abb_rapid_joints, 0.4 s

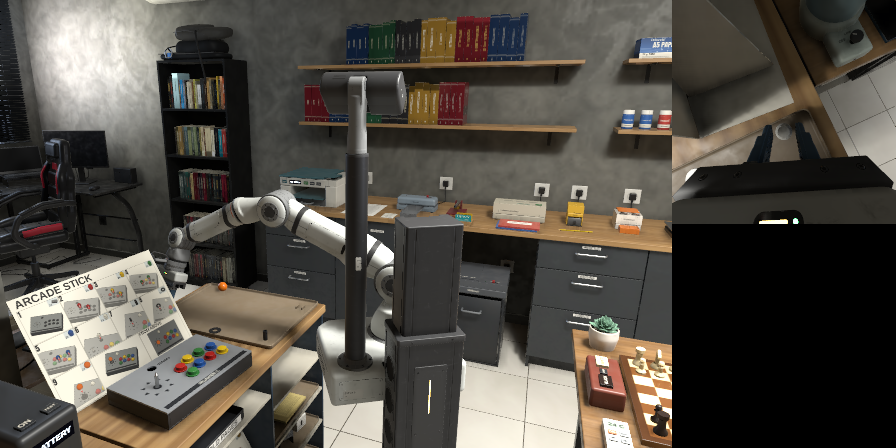R joints -59 60 57 25 57 -81, 374 681 861, -23 31 -92, 80 60 0, 32. Torso joints 459. Base. Camera -1149 393 1533, 95 -17 -27, -18 -98 0
MoveAbsJ [-59.1,59.9,56.7,25.4,57.0,-80.7], vmax, fine, tool0;
g_MoveTo 31.6;
Set_torso [459.5];
Set_base [0.0,0.0,0.0];

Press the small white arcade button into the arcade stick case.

MoveAbsJ [-59.1,60.4,57.8,26.3,55.1,-81.5], vmax, fine, tool0;
Set_base [0.2,0.0,0.0];
